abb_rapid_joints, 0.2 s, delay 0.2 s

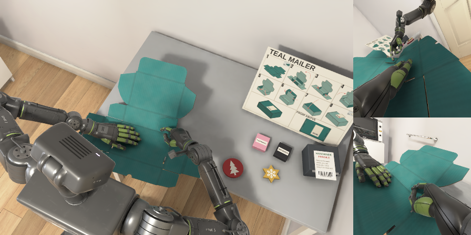R joints 29 47 -46 113 68 -45 10, 417 -78 809, -12 42 -90, 77 61 19, 0, tips 33 78 94, 30 109 121, 6 40 64, -10 38 59, -22 37 55. L joints 66 65 -110 118 101 -8 -44, 337 123 759, 7 -30 -95, -34 89 -30, 29, tips 55 -104 74, 27 -143 98, 4 -154 101, -18 -145 97, -40 -123 85. Torso joints 374. Base. Camera -119 -348 2136, 44 19 -88, 43 -90 1
T_ROB_R: MoveAbsJ [28.5,46.8,-46.3,112.8,68.2,-45.5,10.2], vmax, fine, tool0;
T_ROB_R: g_MoveTo 0.0;
T_ROB_R: Set_thumb [33.0,78.3,94.3];
T_ROB_R: Set_index [29.5,109.2,121.4];
T_ROB_R: Set_middle [5.6,40.4,64.0];
T_ROB_R: Set_ring [-9.6,37.8,59.1];
T_ROB_R: Set_little [-22.1,37.3,54.9];
T_ROB_L: MoveAbsJ [66.3,64.6,-109.5,118.4,101.2,-8.5,-43.9], vmax, fine, tool0;
T_ROB_L: g_MoveTo 29.3;
T_ROB_L: Set_thumb [55.4,-103.8,74.2];
T_ROB_L: Set_index [26.6,-142.5,97.6];
T_ROB_L: Set_middle [4.1,-153.8,101.5];
T_ROB_L: Set_ring [-18.0,-145.1,97.0];
T_ROB_L: Set_little [-40.3,-123.2,84.7];
Set_torso [373.8];
Set_base [0.0,0.0,0.0];

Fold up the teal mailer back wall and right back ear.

T_ROB_R: MoveAbsJ [31.1,50.6,-45.8,112.7,79.3,-49.3,1.6], vmax, fine, tool0;
T_ROB_R: Set_thumb [33.1,78.2,94.4];
T_ROB_R: Set_index [29.2,110.2,121.2];
T_ROB_R: Set_middle [5.5,40.3,64.3];
T_ROB_R: Set_ring [-9.5,37.1,59.8];
T_ROB_R: Set_little [-22.0,37.3,54.8];
T_ROB_L: MoveAbsJ [72.8,65.7,-112.2,120.9,94.0,-12.8,-32.2], vmax, fine, tool0;
T_ROB_L: g_MoveTo 20.6;
T_ROB_L: Set_thumb [55.1,-104.0,74.1];
T_ROB_L: Set_index [26.6,-141.5,98.6];
T_ROB_L: Set_middle [0.3,-136.8,116.4];
T_ROB_L: Set_ring [-17.2,-142.4,100.5];
T_ROB_L: Set_little [-40.3,-122.9,84.2];
